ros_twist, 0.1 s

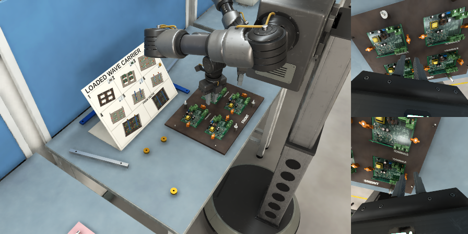R 228 -135 85, -1 3 -100, 39 -92 -3, 23. L 291 50 86, 0 -2 -100, -52 -85 1, 23. Base. Camera -65 1007 1049, 34 -60 -73, -88 -48 -1

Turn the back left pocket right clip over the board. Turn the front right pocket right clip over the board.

right_twist: {linear: {x: -0.098, y: 0.030, z: -0.020}, angular: {x: -0.05, y: 0.00, z: -1.20}}
right_gripper: {position: 0.023}
left_twist: {linear: {x: 0.096, y: -0.028, z: -0.020}, angular: {x: 0.01, y: 0.03, z: 1.09}}
left_gripper: {position: 0.023}
cmd_vel: {linear: {x: 0.000, y: 0.000}, angular: {z: 0.00}}
